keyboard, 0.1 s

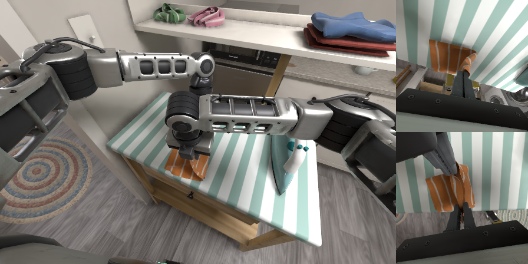R -12 386 247, 8 98 19, 97 -3 -26, 9. L 6 376 331, -1 95 -31, 97 -7 -24, 1. Base. Head 9 49. Camera 1355, 0 75 66, 100 0 0

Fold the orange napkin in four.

R> a8 f4 w2 x4 L> a9 f5 w3 l1 x1
